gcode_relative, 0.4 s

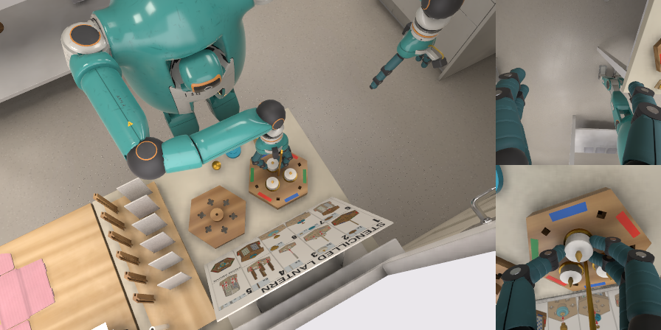R 410 73 895, 15 -3 -99, 25 97 1, 27, tips 0 -23 145, 12 21 146, -12 20 146. L 416 433 1106, 0 0 -100, 0 -100 0, 126, tips 0 75 145, 12 -74 147, -12 -74 147. Base. Camera 733 -149 1885, -33 15 -93, 47 88 -3

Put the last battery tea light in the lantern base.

T1 G91 G1 X0.9 Y2.0 Z-0.3 A0.0 B0.0 C0.0 S12.0
